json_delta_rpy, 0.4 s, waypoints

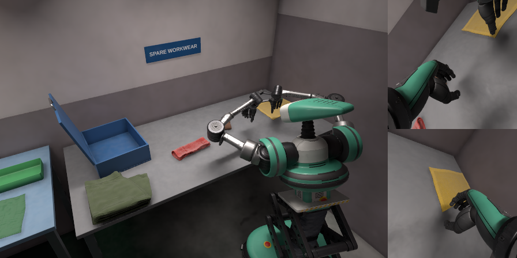R 663 -97 112, 3 -2 -100, 85 -52 4, 43, tips 15 18 124, 21 76 125, 4 76 125, -12 77 121, -28 78 109. L 562 113 132, 0 0 -100, -100 10 0, 36, tips 15 -21 124, 21 -72 126, 4 -72 125, -12 -73 122, -28 -75 109. Base. Camera -775 738 1003, 82 -15 -55, -21 -98 -4

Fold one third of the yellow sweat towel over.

{"right": {"position": {"x": 47.2, "y": -23.9, "z": -37.4}, "rotation": {"roll": -0.2, "pitch": -0.9, "yaw": -20.3}, "thumb": {"thumb_x": 0.1, "thumb_y": -0.2, "thumb_z": 0.0}, "middle": {"middle_x": 0.0, "middle_y": 0.1, "middle_z": 0.0}, "ring": {"ring_x": 0.0, "ring_y": 0.1, "ring_z": 0.0}, "little": {"little_x": 0.1, "little_y": 0.2, "little_z": 0.0}}, "left": {"position": {"x": 0.0, "y": -0.1, "z": 0.1}, "thumb": {"thumb_x": 0.1, "thumb_y": 0.1, "thumb_z": -0.2}, "index": {"index_x": -0.3, "index_y": -0.5, "index_z": -0.2}, "middle": {"middle_x": 0.0, "middle_y": -0.1, "middle_z": -0.5}, "ring": {"ring_x": 0.1, "ring_y": 0.5, "ring_z": -0.2}, "little": {"little_x": -0.3, "little_y": 0.5, "little_z": 0.3}}}
